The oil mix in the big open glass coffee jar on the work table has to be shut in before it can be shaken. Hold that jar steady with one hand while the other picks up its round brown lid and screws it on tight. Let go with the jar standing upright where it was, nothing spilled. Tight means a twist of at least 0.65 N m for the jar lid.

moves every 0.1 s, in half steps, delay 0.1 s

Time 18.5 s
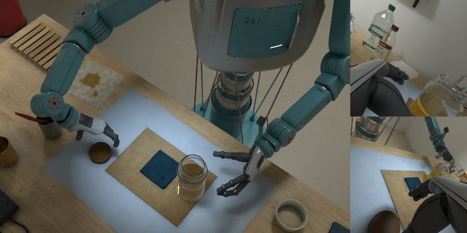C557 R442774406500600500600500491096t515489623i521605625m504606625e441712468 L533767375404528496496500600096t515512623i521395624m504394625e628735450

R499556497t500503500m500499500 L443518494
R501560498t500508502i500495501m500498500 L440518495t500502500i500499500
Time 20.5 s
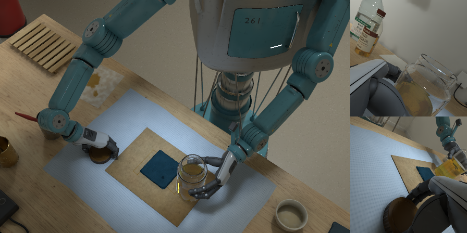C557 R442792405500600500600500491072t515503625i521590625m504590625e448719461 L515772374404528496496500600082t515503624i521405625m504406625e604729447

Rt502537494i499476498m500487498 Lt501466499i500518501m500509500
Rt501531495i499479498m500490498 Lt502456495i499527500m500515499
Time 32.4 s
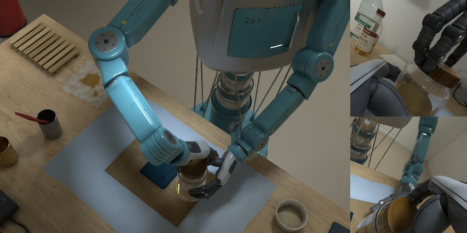C557 R514751374499600500596501529065t515507624i521587625m504587625e458689423 L515772374404528496496500600078t515498624i521405626m504405625e604729446

R499504502501608498500
R497504501498606499500
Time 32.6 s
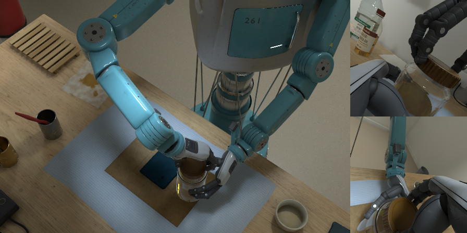C557 R514751374499600500600501490065t514507624i521587625m504587625e451688430 L515772374404528496496500600078t515498624i521405626m504405625e604729446

R497506501493596502500 Lt503460495
R497506501492594504500
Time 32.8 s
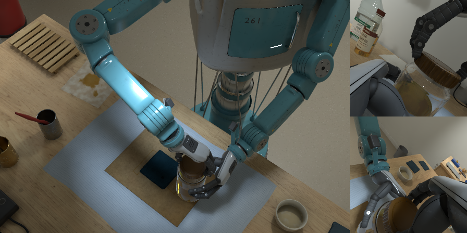C557 R514752374499600500588501453065t515507624i521587625m504587625e446686435 L515772374404528496496500600078t515498624i521405626m504405625e604729447

R501504503500608500500
R502504501503620492500
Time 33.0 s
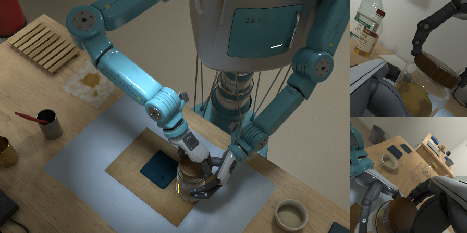C557 R514752375497600498569501427065t515507624i521587625m504587625e445686437 L515772374404528496496500600078t515498624i521405626m504405625e604729447

R503504499500620494500
R501504498499614497500
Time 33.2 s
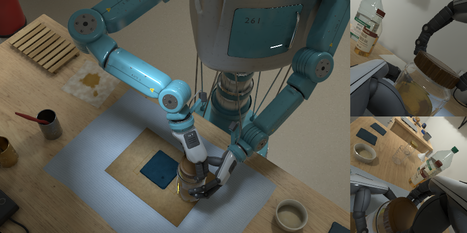C557 R515752375499600500532501405065t514507624i521587625m504587625e446689436 L515772374404528496496500600078t515499624i521406626m504405625e604729447

R501504498500610500500
R501506498499608502500
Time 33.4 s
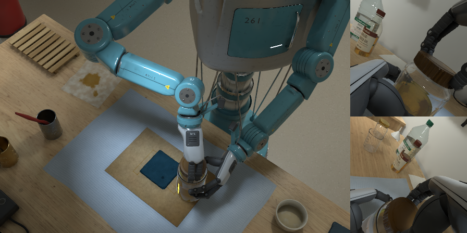C557 R515752374501600500492500400065t514507624i521587625m504587625e451694431 L515772374404528496496500600078t515499624i521406626m504405625e604729447

R500506500499608502500
R500504500499596502500
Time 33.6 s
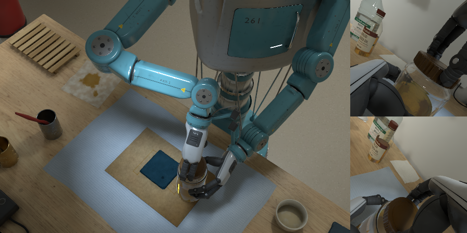C557 R515752374501600500454501411065t514507624i521587625m504587625e459698426 L515772374404528496496500600078t515499624i521406626m504405625e604729447

R500504500501572503500
R502504501501550503500
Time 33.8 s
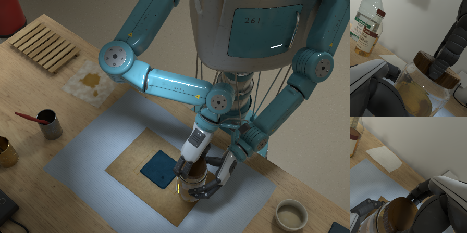C557 R515752374501600499426500433065t514507624i521587625m504587625e467702422 L515772374404528496496500600078t515499624i521406626m504405625e604729447

R502504501501538503500
R502504501502532501500
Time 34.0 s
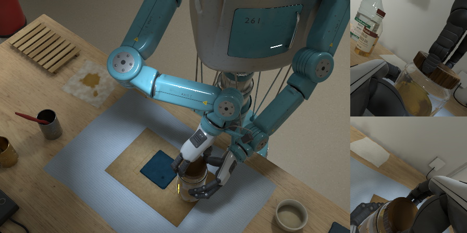C557 R515752374501600499414500448065t514507624i521587625m504587625e471705420 L515772374404528496496500600078t515499624i521406626m504405625e604729447

R500504500500528500500
R499504502500528500500
